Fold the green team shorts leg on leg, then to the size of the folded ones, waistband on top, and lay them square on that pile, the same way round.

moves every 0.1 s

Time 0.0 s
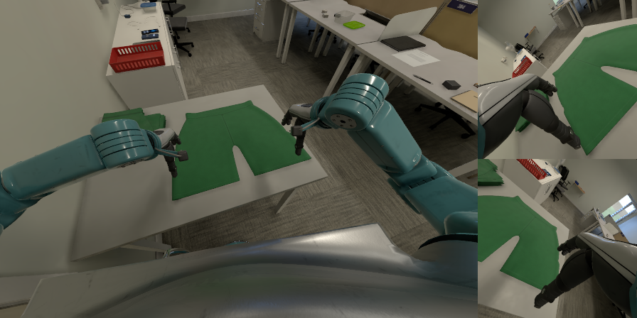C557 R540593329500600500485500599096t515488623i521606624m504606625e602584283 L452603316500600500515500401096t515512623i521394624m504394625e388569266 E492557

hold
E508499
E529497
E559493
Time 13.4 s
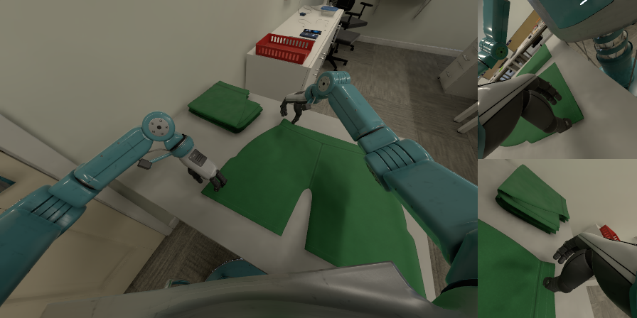C554 R554615385500600500449500586044t515518624i521576625m504576625e586575297 L476616307500600500408500538044t515483624i521424625m504424625e404583273 E494554

R500500500e494487497 Le503489495
R500499500e496491498
L500500500
R500500500
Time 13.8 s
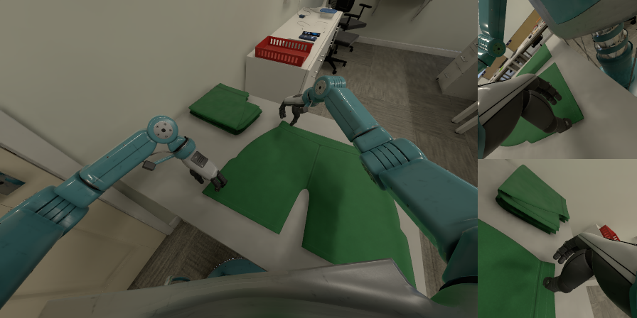C554 R553618386500600500449500586044t515518624i521576625m504576625e583574298 L476619308500600500408500538044t515483624i521424625m504424625e405583273 E494554

hold
hold
R500500500500499500500 L501500499
R500501499500497500500 L502502499500501500500
R500502499500496500500 L503504498
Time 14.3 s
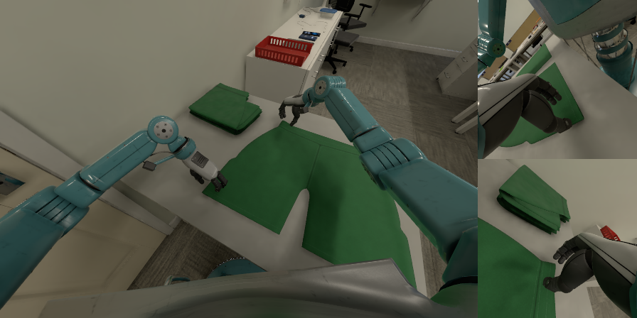C554 R553618386500600500448500585044t515518624i521576625m504576625e583574297 L476619308500600500408500539044t515483624i521424625m504424625e405583273 E494554

R501504499500495500500 L503505498500501500500
R500505499500493500500 L503506498500501500500
R500505498500491501500 L503507498500502500500
R500506498500491501500 L503507498
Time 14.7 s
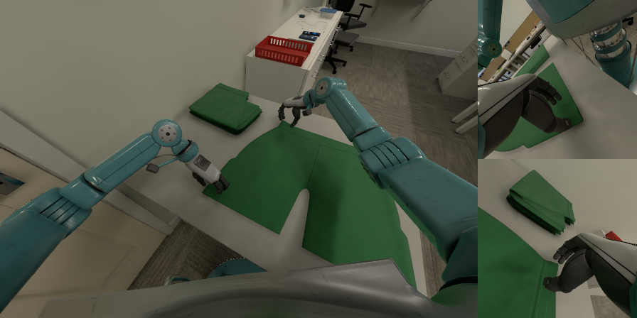C554 R553620386500600500439500579044t515518624i521576625m504576625e583574298 L478622307500600500409500541044t515483624i521424625m504424625e406584272 E494554

R500507499500492500500 L503507499500501501500
R500507499500495500500 L502507499
R500507500500497500500 L501506500500501500500
R501508500 L500506500
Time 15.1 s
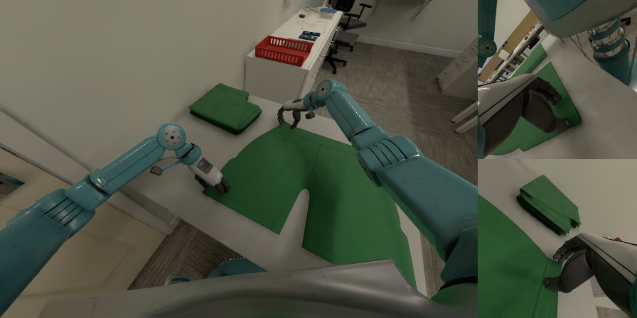C554 R553623385500600500433500574044t515518624i521576625m504576625e581573299 L478625307500600500409500542044t515483624i521424625m504424625e407585272 E494554

R500508500 L500506500
R500508499 L500505499
R500507500 L500504499
R500505500 L500503500
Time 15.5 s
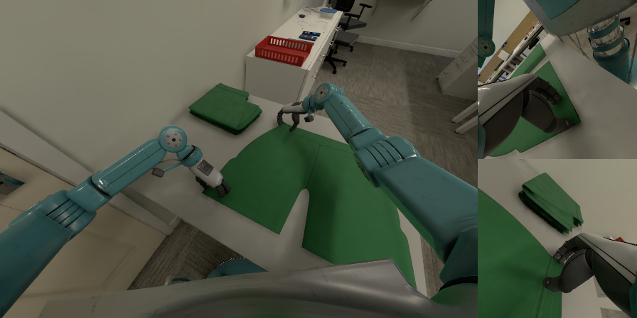C554 R554627385500600500433500574044t515518624i521576625m504576625e580574299 L478627307500600500409500542044t515483624i521424625m504424625e407586272 E494554

R500504500 L500503501
hold
L500500500
hold
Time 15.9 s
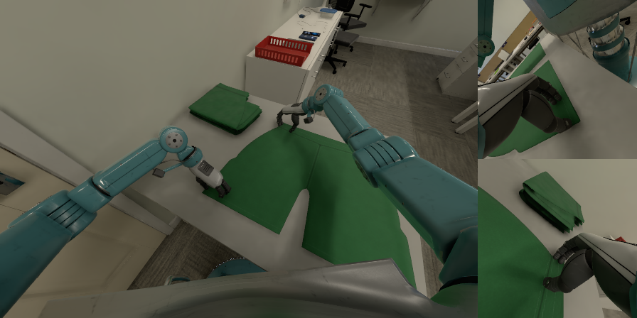C554 R554628385500600500433500574044t515518624i521576625m504576625e580574299 L478628307500600500409500542044t515483624i521424625m504424625e408586272 E494554

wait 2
R500501500 L500501500
hold
R500501500 L500502500
R501502500
Rm499500501
Rt500499501 L500502500
R501502499
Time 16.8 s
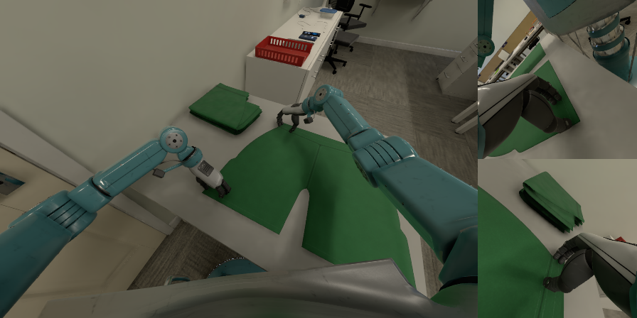C554 R554628385500600500433499574044t515518624i521576625m504576625e580574299 L479628307500600500409500542044t515483624i521424625m504424625e408586272 E494554

hold
R501503500m500501500
Rt499499500 L500502500
Lm500499500
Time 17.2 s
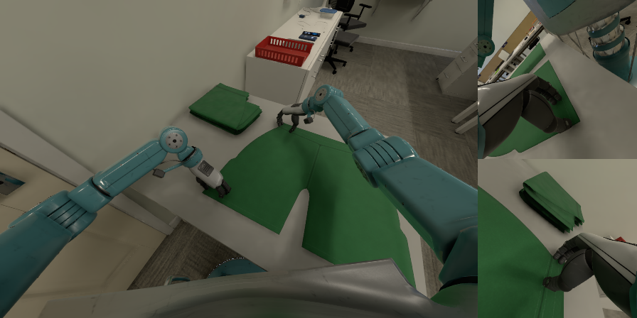C554 R554628385500600500433499574043t515518625i521576625m504576625e580574299 L479628307500600500409500542044t515483624i521424625m504424625e408586272 E494554

Rt500501500i500498500m500499500 Lt500498500i500502500m500501500
R501503499t500506499m500498500 L501502499t500493499i500504500m500502500
R502503498t501513498i500493499m500496499 L502502499t501484497i500510498m500505499
Rt502523494i500487497m501492498 Lt502474493i499517496m500509498
R501502499t503532490i499480495m501489497 L501502499t503470489i499521494m500511497
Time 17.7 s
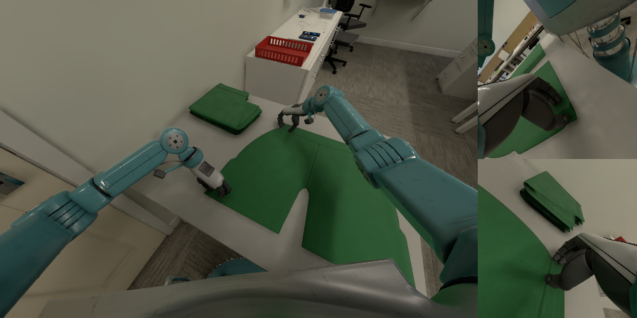C554 R554628385500600500433500574027t516528623i521569624m504572624e580575299 L479628306500600500409500542021t516468622i521433623m504429624e408586272 E494554

R501502499t502527490i499482495m500489497 L501501499t502479493i500515496m500510498
R502501498t501514495i500489497m500492499 L502501499t501493499i500507499
R502500498t500504499i500494499 Lt500499501i500504500m500503501
Rt499500501i500496500m500499501 L502500499t499503502i500502500
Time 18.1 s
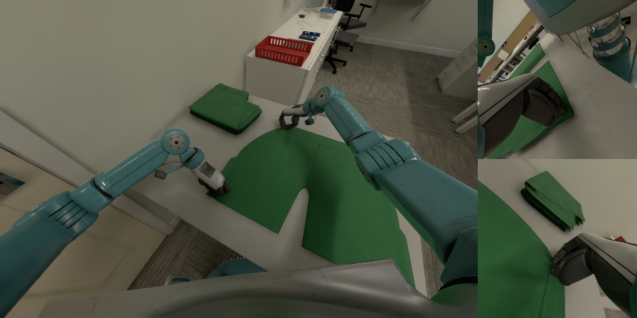C554 R555628384500600500433500574000t518545619i521560622m504561622e581575298 L480629306500600500409500542000t517455619i521441623m504439622e408587271 E494554

R501500499t499497503i500498501m500500502 L502500499t499505503i500501501m500500502
R502501498t499496503i500499501 L502501499t499505503i500500501
R502501498t499495502 L502501499t499506502i500498501m500499501
R502501498t499496502m500499501 L502501499t499507502i500497501m500498501
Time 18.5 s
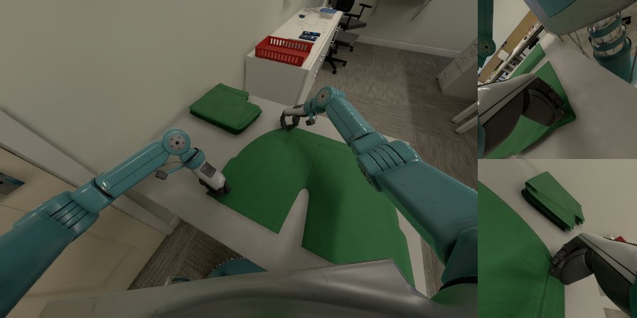C554 R555628384500600500433500574004t516541622i521559624m504561624e582576297 L480628306500600500409500542004t516460622i521442623m504440624e408587272 E494554

Rt499496502i500501501m500500501 L502501499t499508503i500495502m500498502
R502501499t499493502i501502501 L502501499t499505503i500497502m500500502
R502502498t500498501 Lt500500501i500498501m500499501
Rt500507498i500496499m500497499 L501502499t501488496i500507498m500504499
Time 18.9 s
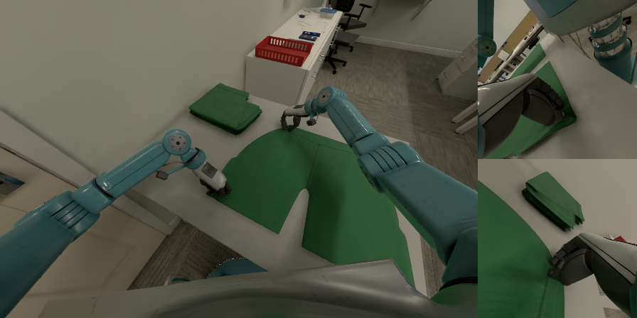C554 R556628383500600500433499574010t515536623i521561625m504561625e583576297 L481628305500600500409500542009t515464624i521440625m504440625e409587272 E494554

R501502498t502517494i499489496m500494498 L502502499t502478491i500514495m500507497
R502502498t503526488i499483493m500491496 L502502498t503476489i499516494m500509497
Rt504529484i499480491m500490495 L502501499t504473486i499518492m500509496
R502501499t504529484m500491496 L502501499t505471484i499519491m501509496
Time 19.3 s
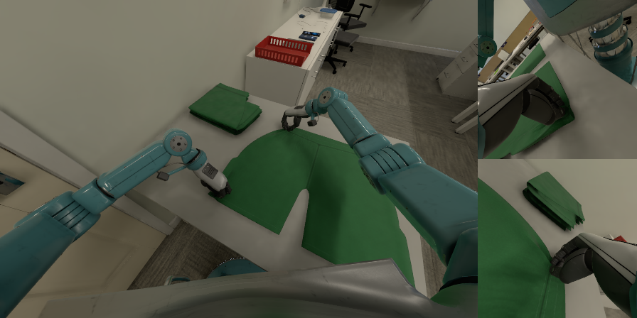C554 R556628382500600500433500574000t516544621i521557624m504557623e584577296 L482628305500600500409500542000t515458622i521444624m504444624e409587272 E494554

R502501498t504529483i499479490m501490496 L502501499t505469483i499521490m501510496
Rt505529483i500478490 Lt505469482i498522489m501510495
Rm501489495 L501501499t506468482i500523489
Rt505530482i499477489
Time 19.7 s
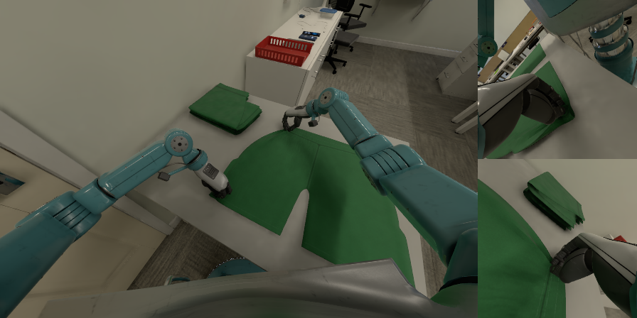C554 R557628382500600500433500574000t515544622i519557624m505557624e585577295 L482628305500600500409500542000t516457622i521444624m504446623e409587272 E494554

hold
Rm500489495 Li498524488m500510495
hold
Rm501489495 Lt505468481
